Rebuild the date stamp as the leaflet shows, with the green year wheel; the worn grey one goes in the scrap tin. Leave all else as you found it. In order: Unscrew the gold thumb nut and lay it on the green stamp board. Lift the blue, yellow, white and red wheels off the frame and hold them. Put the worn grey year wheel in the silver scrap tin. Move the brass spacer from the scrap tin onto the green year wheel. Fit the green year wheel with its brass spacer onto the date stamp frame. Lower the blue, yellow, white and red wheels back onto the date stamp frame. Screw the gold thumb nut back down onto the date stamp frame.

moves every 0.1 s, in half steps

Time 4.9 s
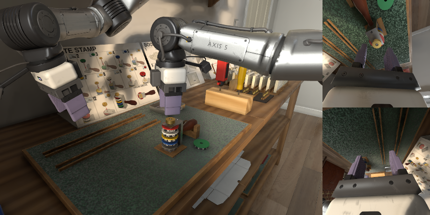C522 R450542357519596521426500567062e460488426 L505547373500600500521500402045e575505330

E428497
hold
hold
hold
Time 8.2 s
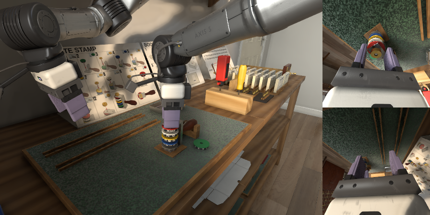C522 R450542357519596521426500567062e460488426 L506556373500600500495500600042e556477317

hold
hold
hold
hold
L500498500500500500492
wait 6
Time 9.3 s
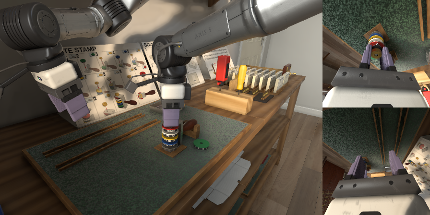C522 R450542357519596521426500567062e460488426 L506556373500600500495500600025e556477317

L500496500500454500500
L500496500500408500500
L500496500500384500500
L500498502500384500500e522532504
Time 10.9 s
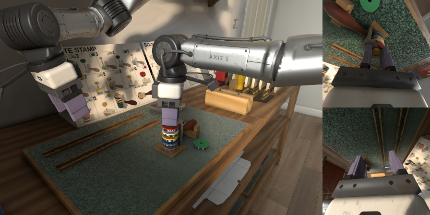C522 R450542357519596521426500567062e460488426 L506555373500600500490500400023e576506330

L498498502500386500500
L500498500500384500500
L500498500500384500500e522532548
L500498500500384500500
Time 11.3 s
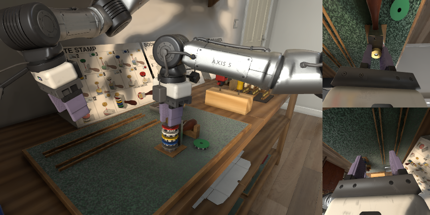C522 R450542357519596521426500567062e460488426 L506555373500600500567500425023e581514340

L500498500500386500500
L500498500500386500500
L500498500500386500500e514522562
L500498500500392500511
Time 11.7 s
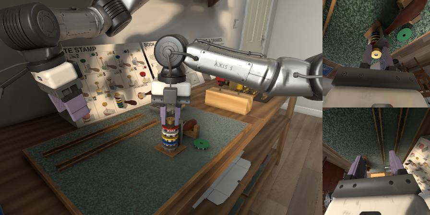C522 R450542357519596521426500567062e460488426 L506555373500600500600500498023e585519353

L500498500500426500500
L500498500500466500500
L500500500500490498500
hold
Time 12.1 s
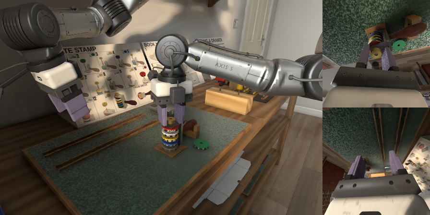C522 R450542357519596521426500567062e460488426 L506555373500600500595500532034e586521359

hold
hold
hold
hold
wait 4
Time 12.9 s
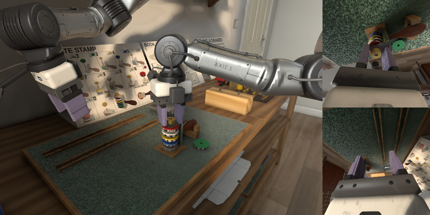C522 R450542357519596521426500567062e460488426 L506555373501600500595499532034e586521359

L500502500500544500500
L500502500502588500500e492484442
L500500496502610500500
L500500498500610500500
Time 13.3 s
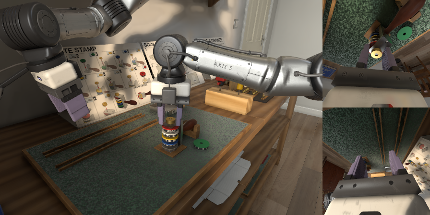C522 R450542357519596521426500567062e460488426 L506555372501600500596499473034e584518350

L500500500500610500500
L500500502502610500500e480470440
L500500498502612500500
L500500498502612500500
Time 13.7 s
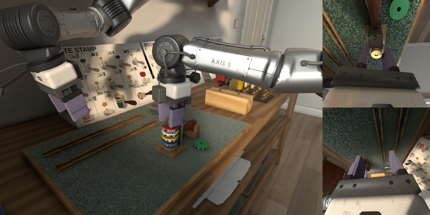C522 R450542357519596521426500567062e460488426 L506556372500600500548500412034e580512338

L500500500502610500500
L500500502500610500500
L500500500500610500500
L500498500500610500500e472458460
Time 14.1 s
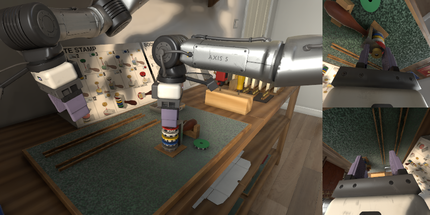C522 R450542357519596521426500567062e460488426 L506556373500600500472500404034e576505330

L500498500500610500500
L500498500502610500500
L500500500502610500500
L500500500500610500500
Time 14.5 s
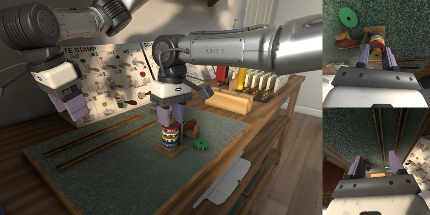C522 R450542357519596521426500567062e460488426 L506556372500600500412500453034e570497323

L500500500500612500500
L498500500500612500500
L500500500500610500500
L500500500500610500500
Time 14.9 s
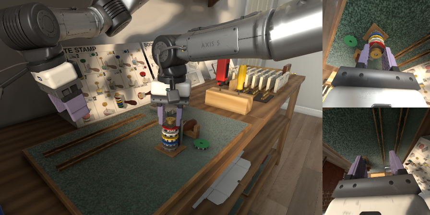C522 R450542357519596521426500567062e460488426 L506556373500600500405500530034e565489319

L500500500502610500500
L500498500502610500500
L500498500500612500500e470456492
L500500500500612500500
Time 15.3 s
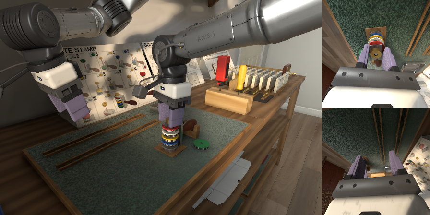C522 R450542357519596521426500567062e460488426 L506555373500600500455500589034e559481317

L498500500500610500500
L500500500500604500484
L500498500500570500500
L500500500500532500500
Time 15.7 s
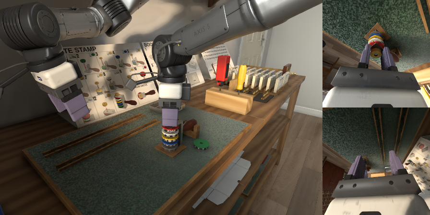C522 R450542357519596521426500567062e460488426 L506555373500600500513500599026e555475317

L500500500500510500500
hold
hold
L500500500500500500492
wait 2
L500500500500454500500
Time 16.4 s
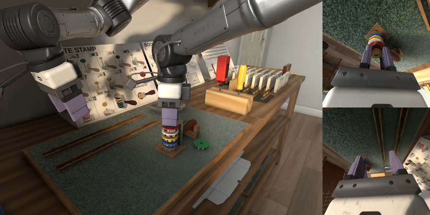C522 R450542357519596521426500567062e460488426 L506555373500600500516500599025e555474317

L500500500500410500500
L500500500500390500500
L500500502500390500500
L500500502500390500500
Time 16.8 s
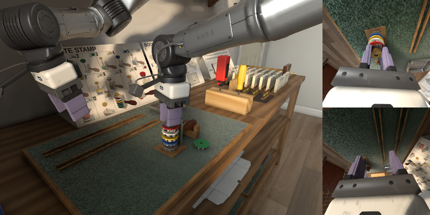C522 R450542357519596521426500567062e460488426 L506555372500600500449500586025e559481317

L500500502500390500500
L500500502500388500500e522532508
L500500502500388500500
L500500502500390500500
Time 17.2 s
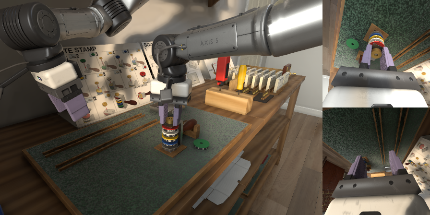C522 R450542357519596521426500567062e460488426 L506555373500600500403500523025e564488319

L500500500500390500500
L500500500502388500500
L500500500502388500500
L500500502500388500500
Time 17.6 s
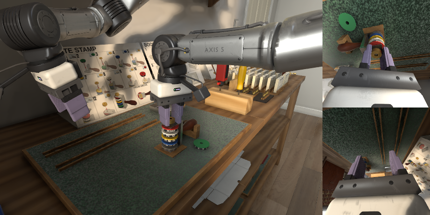C522 R450542357519596521426500567062e460488426 L506555372500600500415500447025e570497323

L500500502500390498500
L500500502500390498500
L500500500500388500500e522534530
L500500500500388500500
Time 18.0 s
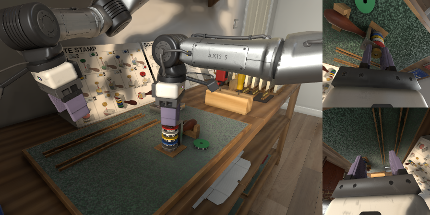C522 R450542357519596521426500567062e460488426 L506555373500600500478500402025e575504329

L500500500500390500500
L500500500500390500500
L498500500500390500500
L498500500500388500500
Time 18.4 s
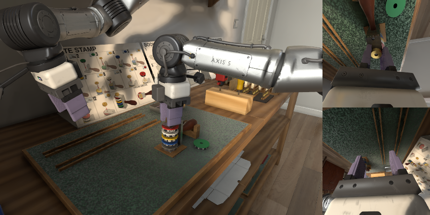C522 R450542357519596521426500567062e460488426 L506555373500600500554500416025e580512338

L500500500500388500500e520530550
L500500500500390500500
L500500500500390500500
L500500500500390500500
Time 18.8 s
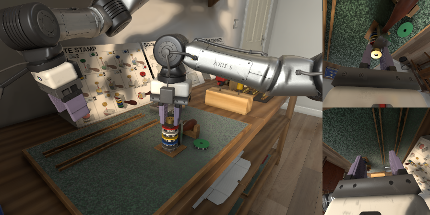C522 R450542357519596521426500567062e460488426 L506555373500600500598500480025e584518349

L500500500500396500510e512518558
L500500500500428500509
L500500500500466500500
hold
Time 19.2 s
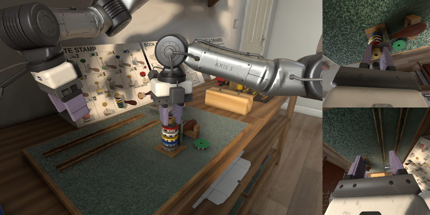C522 R450542357519596521426500567062e460488426 L506555373500600501595500532025e586521358

hold
hold
hold
hold
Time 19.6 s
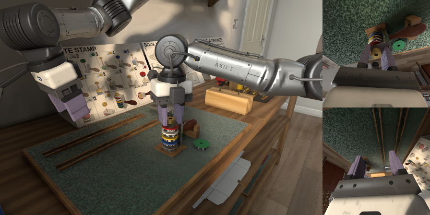C522 R450542357519596521426500567062e460488426 L506555373500600501595500532034e586521358

hold
hold
L500500500500544500500
L500500500500588500500
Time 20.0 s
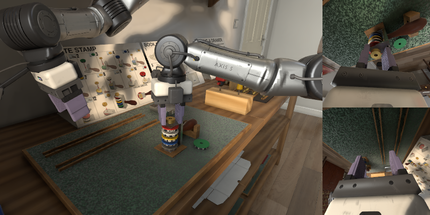C522 R450542357519596521426500567062e460488426 L506555373500600500599500512034e586520357

L500500496500610500500e484476432
L500500498500612500500
L500500500500612500500
L500500502500612500500
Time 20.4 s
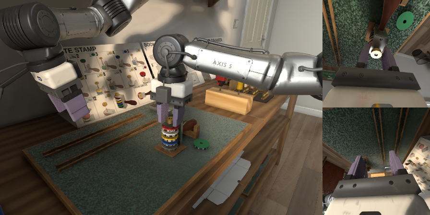C522 R450542357519596521426500567062e460488426 L506555373500600500578500438034e582515343

L500500500500612500500e476466444
L500500498500612500500
L500500498502612500500
L500500502502612498500
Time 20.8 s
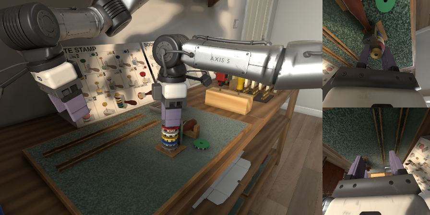C522 R450542357519596521426500567062e460488426 L506555373500600500509500400034e578508333

L500500502500612500500
L498498500500612500500
L500498498500612500500
L500500500500612500500e470456468
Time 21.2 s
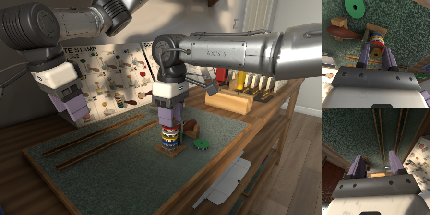C522 R450542357519596521426500567062e460488426 L506555372500600500434500425034e572500326

L500500502502612500500
L498498500502612500500
L500498500500612500500
L500500500500612500500
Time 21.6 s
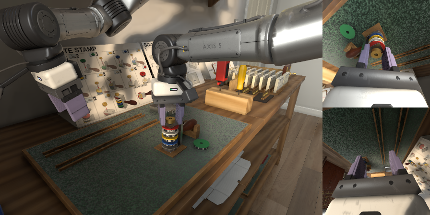C522 R450542357519596521426500567062e460488426 L506555373500600500400500495034e567492320

L500500500500612500500
L500500500500612500500
L500500500500612500500
L500500500500612500500
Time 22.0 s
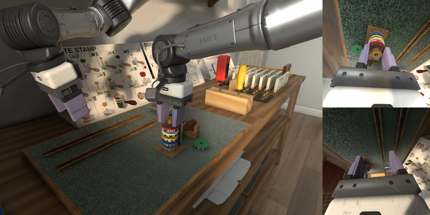C522 R450542357519596521426500567062e460488426 L506555373500600500427500568034e561484318

L500498500500612500500
L500498500500612500500
L500500500502612500500
L500500500502606500484e474462500
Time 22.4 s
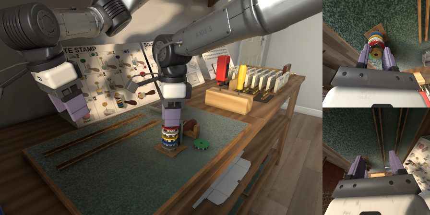C522 R450542357519596521426500567062e460488426 L506555373500600500498500600034e557477317

L500500500500572500500
L498500500500534500500
L500500500
hold
